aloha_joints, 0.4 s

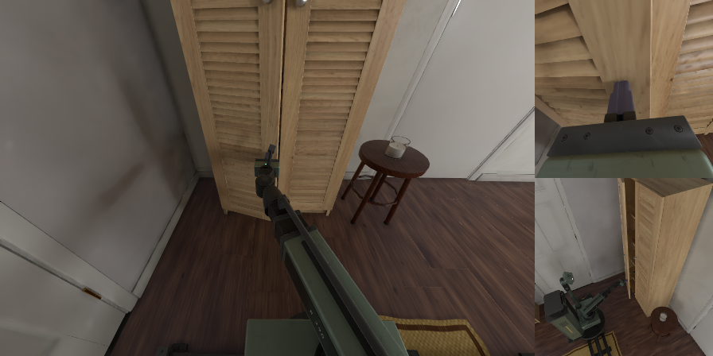R joints -22 42 40 90 25 90, 678 174 542, 100 -5 0, -5 -100 0, 0. Torso joints 72. Camera 40 171 963, 77 1 -64, 1 -100 0
[-0.389, 0.042, 0.040, 1.574, 0.439, 1.567, 0.00, 0.072]

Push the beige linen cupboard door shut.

[-0.306, 0.069, 0.067, 1.576, 0.324, 1.564, 0.00, 0.072]
